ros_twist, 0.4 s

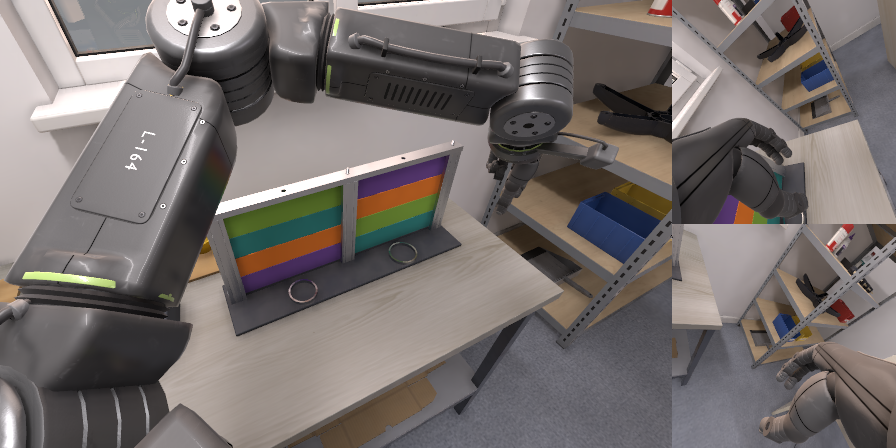R 503 -333 292, -1 0 -100, 100 10 -1, 40, tips 13 12 105, 20 66 105, 5 65 105, -8 34 55, -18 33 50. L 583 56 280, -1 -1 -100, -100 2 1, 40, tips 12 -13 105, 20 -66 106, 6 -66 105, -8 -34 56, -18 -33 50. Base. Head 34 41. Camera 123 46 569, 62 43 -66, 57 -82 0

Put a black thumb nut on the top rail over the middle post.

right_twist: {linear: {x: 0.000, y: 0.000, z: 0.000}, angular: {x: 0.00, y: 0.00, z: 0.00}}
right_gripper: {position: 0.041}
right_thumb: {thumb_x: 0.000, thumb_y: 0.000, thumb_z: 0.000}
right_index: {index_x: 0.000, index_y: 0.000, index_z: 0.000}
right_middle: {middle_x: 0.000, middle_y: 0.000, middle_z: 0.000}
right_ring: {ring_x: 0.000, ring_y: 0.000, ring_z: 0.000}
right_little: {little_x: 0.000, little_y: 0.000, little_z: 0.000}
left_twist: {linear: {x: -0.016, y: 0.236, z: 0.009}, angular: {x: 0.01, y: 0.00, z: -0.09}}
left_gripper: {position: 0.041}
left_thumb: {thumb_x: 0.000, thumb_y: 0.000, thumb_z: 0.000}
left_index: {index_x: 0.000, index_y: 0.000, index_z: 0.000}
left_middle: {middle_x: 0.000, middle_y: 0.000, middle_z: 0.000}
left_ring: {ring_x: 0.000, ring_y: 0.000, ring_z: 0.000}
left_little: {little_x: 0.000, little_y: 0.000, little_z: 0.000}
cmd_vel: {linear: {x: 0.000, y: 0.000}, angular: {z: 0.000}}
head: {pan: 0.00, tilt: 0.00}
